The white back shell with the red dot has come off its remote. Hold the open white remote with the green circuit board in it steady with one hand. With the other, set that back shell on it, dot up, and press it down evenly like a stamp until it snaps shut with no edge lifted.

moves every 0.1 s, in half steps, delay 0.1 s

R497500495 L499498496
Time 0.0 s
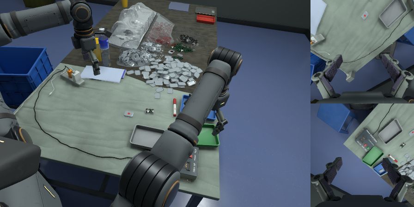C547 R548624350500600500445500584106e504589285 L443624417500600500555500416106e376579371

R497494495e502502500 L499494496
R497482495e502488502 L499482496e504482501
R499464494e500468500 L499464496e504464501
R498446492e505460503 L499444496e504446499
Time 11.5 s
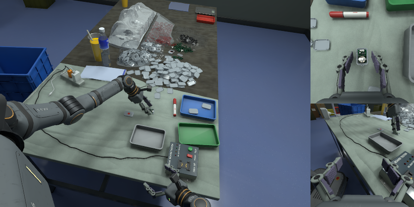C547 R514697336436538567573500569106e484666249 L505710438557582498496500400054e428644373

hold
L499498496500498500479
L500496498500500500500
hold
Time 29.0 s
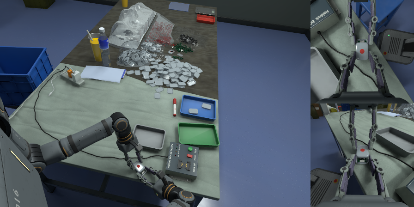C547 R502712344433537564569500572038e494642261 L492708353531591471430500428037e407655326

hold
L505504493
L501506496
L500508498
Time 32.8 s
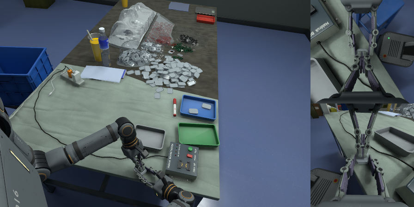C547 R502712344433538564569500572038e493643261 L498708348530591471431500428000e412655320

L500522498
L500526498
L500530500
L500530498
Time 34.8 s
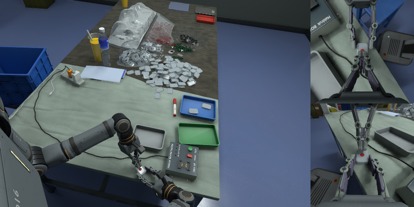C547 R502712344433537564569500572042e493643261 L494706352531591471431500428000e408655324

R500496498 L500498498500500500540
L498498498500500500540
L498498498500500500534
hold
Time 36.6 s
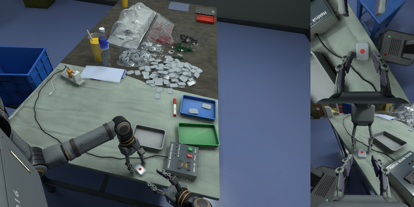C547 R513699334433538564569500572054e490648251 L494710351531591471432500427054e408655323

hold
hold
hold
L500498500
hold
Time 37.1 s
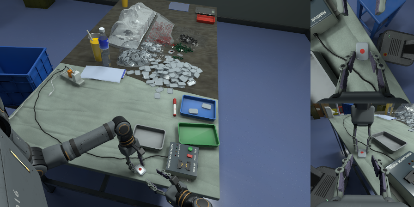C547 R513699334433537564569500572054e490648251 L494710351531591471432500427037e408655323

L500488500
L500468498500500498496
L498454498
L498448498
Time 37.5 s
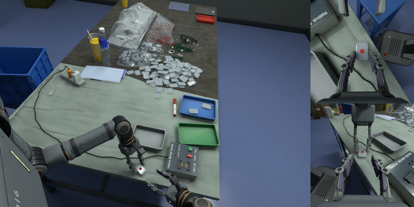C547 R513699334433537564569500572054e491648251 L494709352531591471432500427037e408655323

L498458498
L500472498
hold
L500492498
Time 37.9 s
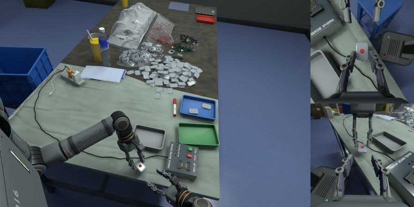C547 R513699334433537564569500572054e491648251 L494702352532590471432501427037e408655324

hold
hold
hold
hold
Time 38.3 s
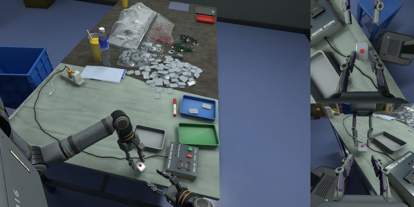C547 R513699334433537564569500572054e491648251 L494702351531590471432500427037e408655324

L501486524500492500500
L503474553500484500500
L505466591500472500500
L507468617500464500500
L507476636500456500500
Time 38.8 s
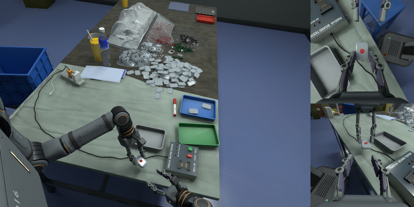C547 R513699334433537564569500572054e491648251 L495699358533590473436500423037e407654330

L509486643500452500500
L507492646502452500500
L508496648502452500500
L508496648502452500500
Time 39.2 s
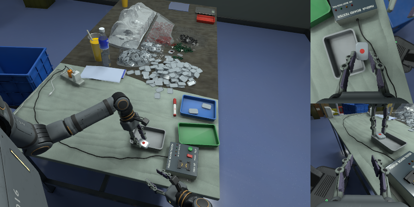C547 R513699334433538564569500572054e490648251 L496696379538590481457499410037e407650345

L508496648502450500500
L508496648502450500500
L508498648502450500500
L507508646502452502500
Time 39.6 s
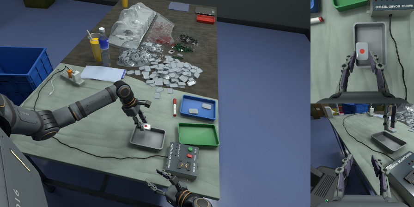C547 R513699334433538564569500572054e490648251 L498696403542590491481499402037e410645356

L508520641502454502500
L507538625504458501500
L504554602504464501500
L501562563
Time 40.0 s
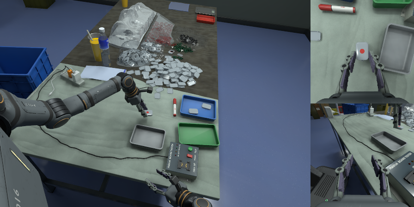C547 R513699334433538564569500572054e490648251 L499699426542591501506499400037e420638365

L501560531
L500548508
L500536498502498500516
hold
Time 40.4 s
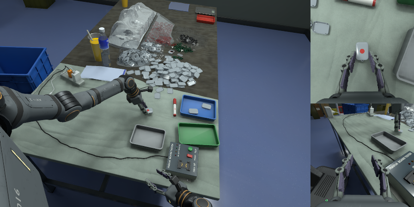C547 R513699334433538564569500572054e490648251 L499708434542591506516500401037e429633368

hold
hold
hold
hold
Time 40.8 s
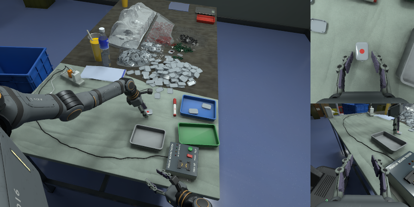C547 R513699334433538564569500572054e490648251 L499711434542590507516500401054e430632368

L499494496
L499478496
L496456493500500500526
L488432484
L478416474
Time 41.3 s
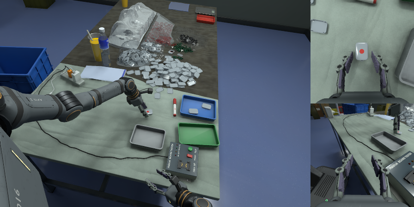C547 R513699334433538564569500572054e490648251 L499709434542591507516500401054e429633367

L472414463
L469420460
L473434463
L479450470
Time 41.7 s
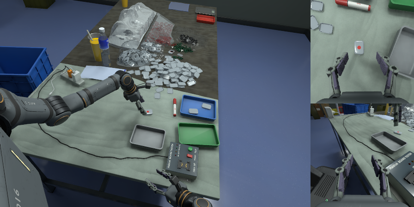C547 R513699334433537564569500572054e490648251 L496697430542590508517501401080e417638366

L488466480
hold
L497490495
hold
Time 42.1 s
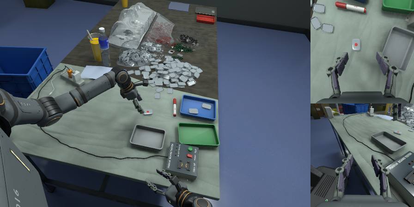C547 R513699334433537564569500572054e490648251 L493690427542590507517500401080e411638365

L497496497
hold
hold
hold
hold
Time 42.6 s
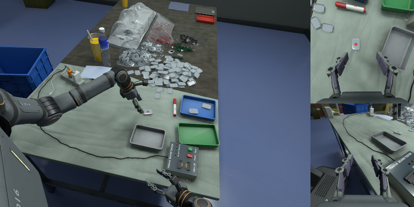C547 R513699334433538564569500572054e490648251 L493690426542590507516500401080e410638366

hold
hold
hold
hold
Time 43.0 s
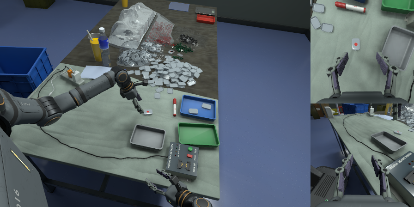C547 R513699334433538564569500572054e490648251 L493690426542590507516500401080e410638366

hold
hold
hold
hold
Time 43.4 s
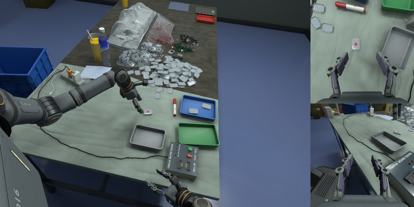C547 R513699334433538564569500572054e490648251 L493690426542590507516500401080e410638366

done
